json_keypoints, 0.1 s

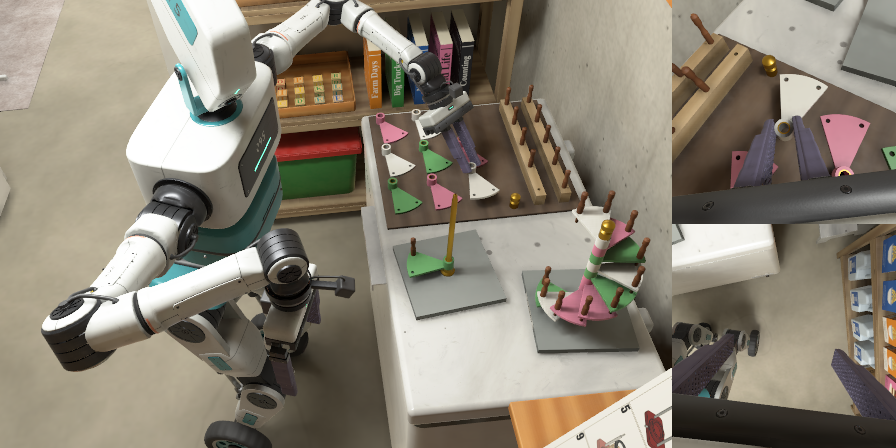R 338 -380 254, 0 0 -100, 0 -100 0, 128. L 541 307 68, 52 -33 -79, -54 -84 0, 23. Base. Camera 603 -910 1248, -21 62 -76, 96 26 -6
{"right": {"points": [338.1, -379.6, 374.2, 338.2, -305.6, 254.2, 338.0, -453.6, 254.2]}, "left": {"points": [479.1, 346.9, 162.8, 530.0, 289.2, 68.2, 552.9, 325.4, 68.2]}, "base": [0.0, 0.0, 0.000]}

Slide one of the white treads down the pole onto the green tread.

{"right": {"points": [338.1, -379.7, 374.2, 338.1, -305.6, 254.2, 338.0, -453.6, 254.2]}, "left": {"points": [480.7, 328.2, 190.4, 525.9, 267.1, 96.0, 548.2, 293.3, 96.0]}}
